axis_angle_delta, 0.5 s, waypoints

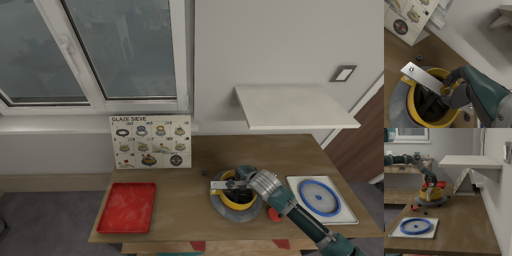R 462 -230 141, 0 0 -100, 100 -2 0, 23, tips 15 27 124, 23 65 125, 6 66 125, -10 40 63, -21 39 57. Base. Camera 133 -8 821, 71 -3 -71, -4 -100 0

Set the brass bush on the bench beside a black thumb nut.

position: 0.1 0.1 5.3; gripper: 0.8; thumb: 0.1 1.2 -0.3; index: -0.1 -0.6 -0.1; middle: 0.0 -0.7 -0.2; ring: 0.0 0.0 -0.5; little: 0.0 0.1 -0.4
base: 0.0 0.0 0.0
